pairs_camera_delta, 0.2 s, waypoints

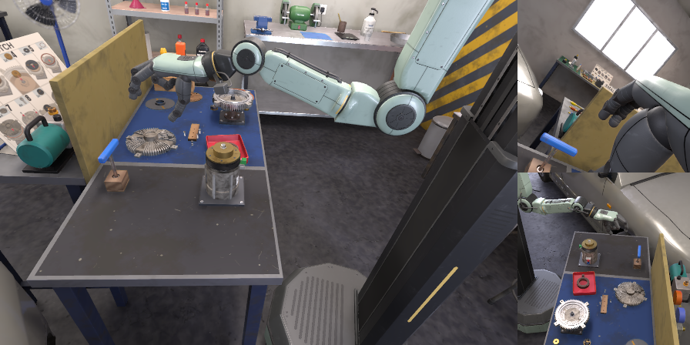R -255 -169 693, -58 60 55, -81 -53 -27, 80, tips 19 6 149, 31 105 150, 8 106 150, -13 48 79. Base. Camera 582, 9 -79 -61

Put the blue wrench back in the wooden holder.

position x=+47 y=-5 z=-10 rotation rx=+0.8 ry=-3.9 rz=+6.1 grip=+1 thumb thumb_x=+0 thumb_y=+0 thumb_z=+0 index index_x=+0 index_y=+0 index_z=+0 middle middle_x=+0 middle_y=+0 middle_z=+0 ring ring_x=+0 ring_y=+0 ring_z=+0 | base forward=+0 left=+0 turn_left=+0.0
